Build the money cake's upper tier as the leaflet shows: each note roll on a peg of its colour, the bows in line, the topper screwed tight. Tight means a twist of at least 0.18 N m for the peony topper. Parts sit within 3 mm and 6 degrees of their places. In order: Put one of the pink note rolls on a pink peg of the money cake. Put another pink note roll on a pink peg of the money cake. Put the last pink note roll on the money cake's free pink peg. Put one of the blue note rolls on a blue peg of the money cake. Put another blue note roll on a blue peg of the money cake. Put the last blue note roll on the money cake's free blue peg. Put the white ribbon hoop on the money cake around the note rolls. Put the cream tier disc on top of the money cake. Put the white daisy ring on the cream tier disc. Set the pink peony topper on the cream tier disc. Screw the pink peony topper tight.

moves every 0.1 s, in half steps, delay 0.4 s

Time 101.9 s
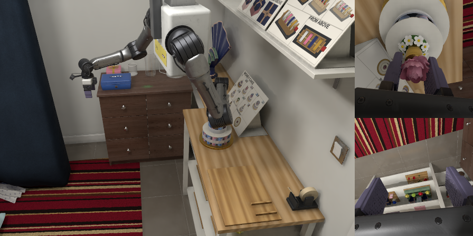C533 R365715651500600500493500600094e436658689 L560724613501600500416500555036e546680532

L496502498501612502500e489504502
L495502499501614502500e497502499
L496502500500614500500e499500498
L496502500500608500515e497500499
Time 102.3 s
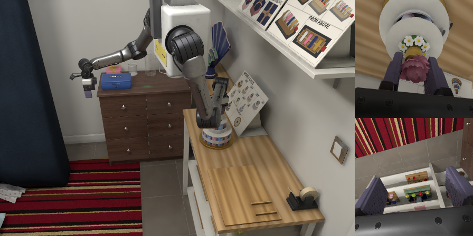C533 R365715651500600500493500600094e437658689 L560724613500600500481500598036e536683535

L496502500500578500512
L496502500501544502500e499500498
L497502502501520502500
hold
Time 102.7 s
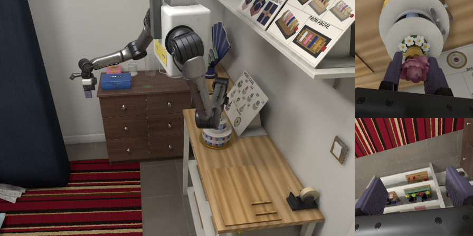C533 R365715651500600500493500600094e436658689 L560724613500600500556500583036e535683535

hold
hold
hold
hold
